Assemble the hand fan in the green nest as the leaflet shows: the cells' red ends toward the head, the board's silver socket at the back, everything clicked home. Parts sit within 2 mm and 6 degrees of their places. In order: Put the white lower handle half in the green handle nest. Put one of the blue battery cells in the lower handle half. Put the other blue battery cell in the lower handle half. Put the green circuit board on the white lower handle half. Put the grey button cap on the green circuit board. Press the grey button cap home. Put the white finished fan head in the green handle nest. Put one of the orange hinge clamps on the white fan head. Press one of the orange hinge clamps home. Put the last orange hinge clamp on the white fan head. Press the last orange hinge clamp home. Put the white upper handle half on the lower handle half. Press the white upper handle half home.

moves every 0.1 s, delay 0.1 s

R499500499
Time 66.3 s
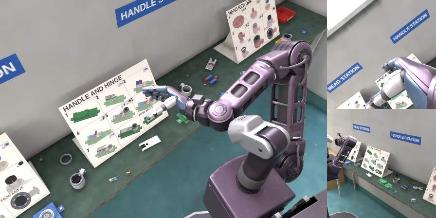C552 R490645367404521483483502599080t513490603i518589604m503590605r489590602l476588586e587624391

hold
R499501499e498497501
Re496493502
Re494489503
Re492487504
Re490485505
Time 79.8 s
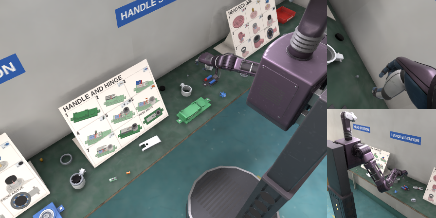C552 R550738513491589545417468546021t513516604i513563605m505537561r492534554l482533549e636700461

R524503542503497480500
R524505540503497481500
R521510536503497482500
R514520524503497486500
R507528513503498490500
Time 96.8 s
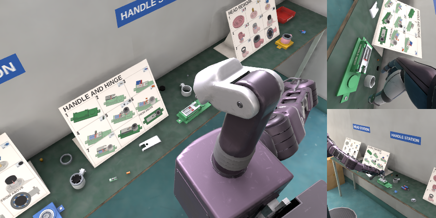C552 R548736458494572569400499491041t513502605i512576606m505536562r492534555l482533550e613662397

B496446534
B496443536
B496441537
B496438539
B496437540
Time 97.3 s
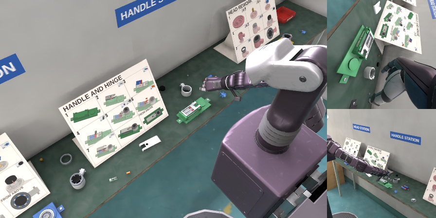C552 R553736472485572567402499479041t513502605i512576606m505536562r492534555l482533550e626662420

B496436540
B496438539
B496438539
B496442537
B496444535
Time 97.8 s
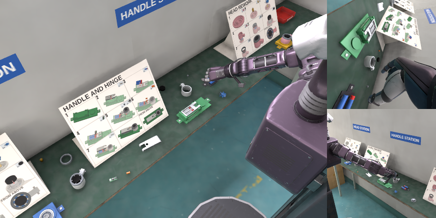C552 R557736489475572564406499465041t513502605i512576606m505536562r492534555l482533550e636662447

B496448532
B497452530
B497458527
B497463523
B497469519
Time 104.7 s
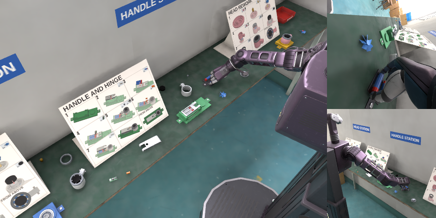C552 R567758503467587537425500433029t513509604i513566606m505537559r492534552l483533548e637687461

R500483499r500500498l500500498
R500476499501500501500m500500497r500500498l500500498
R498468496502500502500e521481510
R494460491503500502500m500500498r499500498l500500498
R486462479503500503500m500500498l500501498
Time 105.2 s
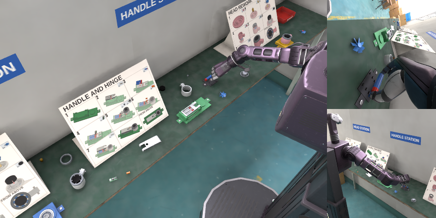C552 R566747502466586539425500434029t513509605i513566605m505537555r492533550l482533545e645680465

R476472466503499503500
R469484455503499504500m500501498r500501499
R466490452503500504500
R465493451502500503500
R465496452
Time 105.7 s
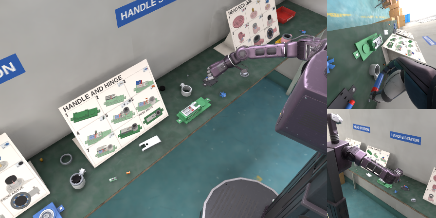C552 R554737485462582543425500433030t513509605i513566605m505537553r492534548l482534543e646677466

R465500452
R464503452498500498500r500501499l500501499
R465505452497500497500
R465506453496500497500
R468509457496500497500
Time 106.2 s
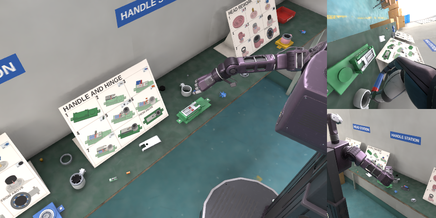C552 R537738462463583541426500433030t513509605i513566605m505538553r492535547l482535543e633691458

R473512463497500497500
R481515474498500497500
R491516486498500498500
R498513496
R501507499
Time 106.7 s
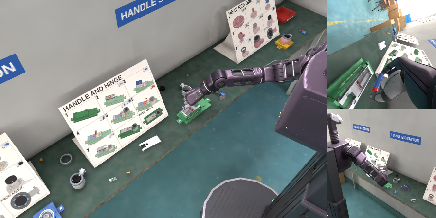C552 R528744449467587537425500433030t513509605i513566605m505538553r492535547l482535543e624697452

R500502499
hold
hold
R499506498
R499511497501501500500
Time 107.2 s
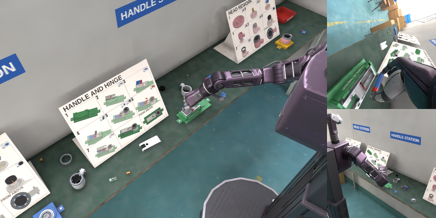C552 R528746449467587537426500433030t513509605i513566605m505538553r492535547l482535543e624697452

R499514497
R500511498
R500507499
hold
R500502499500500499500
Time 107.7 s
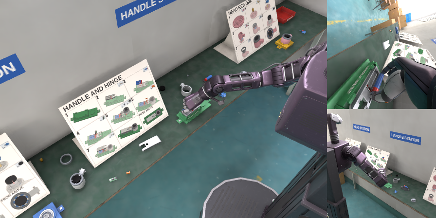C552 R528750448467586538425500434030t513509605i512566605m505538553r492535547l482535543e623698450

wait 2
Rt501507500i501494500
Rt500501500i500501500
Rt500498500i500502500
Rt500496500i500504500
Rt500495500i501507500m500499502r500500501l500500501
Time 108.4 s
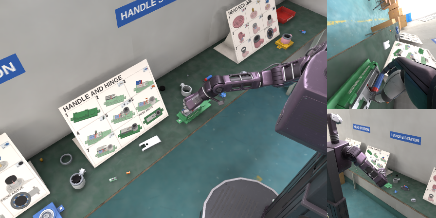C552 R528751448467587538425501434033t513507605i512568605m505538553r492535547l482535543e623699450

Ri501508500m500500505r500499505l501498502
Rt500499500i501507500m500500505r500500504l500498504
R500500500t500501500i501504500m500500505r500499503l500499503
R500495500i501500500m500500505r500500502l500500502
R500488500i500498500m500499504l500500503
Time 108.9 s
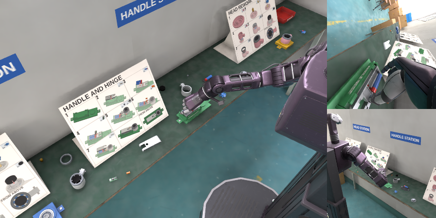C552 R528751448468587538425501434040t513504605i513576605m505537559r492534551l482533546e623698450

R499482499r500500502
R499480499m500500501
R500485499r500500502l500500501
R500492500
R500497499r500500502l501500501
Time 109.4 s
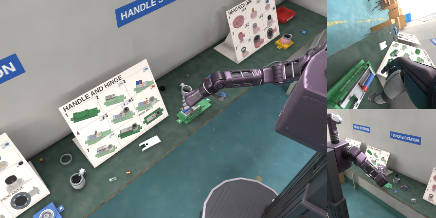C552 R528743448468587538425501434038t513505605i512574605m505537562r492534554l482533549e624697452

hold
hold
R501494502501500501500t500498500i500502500
R504488507e507497503
R512487519502500502500
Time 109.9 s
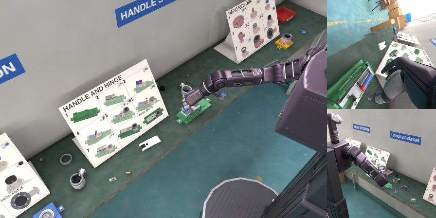C552 R528742449467586539425501434039t513504605i512575605m505537562r492534556l482533550e625696453

R521491531503500503500
R527493541504500504500
R530492546504500504500
R530493548504500503500
R531495549503499503500
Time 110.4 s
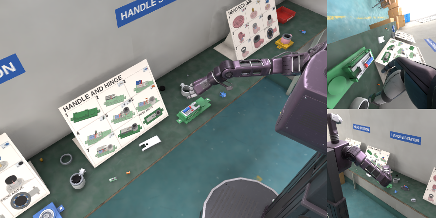C552 R539737466462582543425500434040t513503605i512576605m505537562r492534556l482533550e637686461

R530498549
R531501550500500500500
R530504550498500497500e509486507
R530506549497500496500
R528508546496500497500
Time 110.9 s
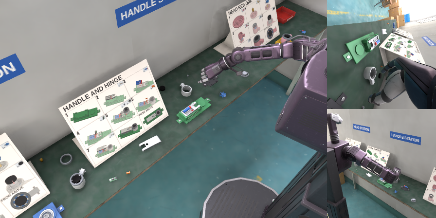C552 R553738491462582543425500433040t513503605i512576605m505537562r492534556l482533550e644677467

R526511542496500497500
R518519530496499497500
R510526518
R503527506499500498500
R501521500
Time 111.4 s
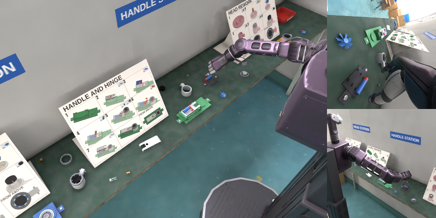C552 R563746506465586537426499433040t513503605i512576605m505537562r492534556l482533550e637682465

R500511499
R500504499500500499500
hold
hold
hold
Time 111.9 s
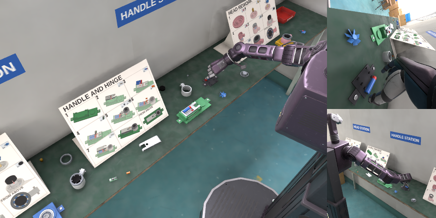C552 R563751506466587537426500433040t513503605i512576605m505537562r492534556l482533550e634683465

R499504500
R498509502
R496513503
R495514504
R496513503
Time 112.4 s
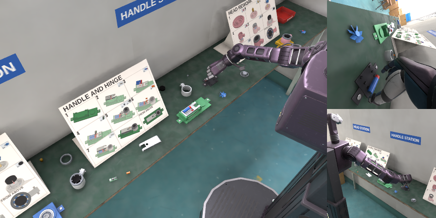C552 R562755508466587537426500433040t513503605i512576605m505537562r492534556l482533550e629685464

R497510502
R499505501
hold
R500500499
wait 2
Rt500504500i500495500
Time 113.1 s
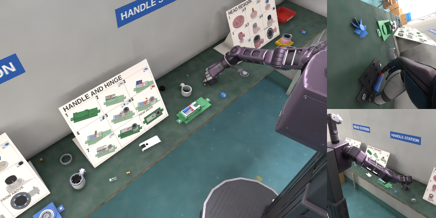C552 R561758509466587537426500433040t513503605i512576605m505537562r492534556l482533550e624686463

hold
Ri500495500
Rt500503500i500495500
Ri500495500
Rt500503500i500498500
Rt500503500i500499500
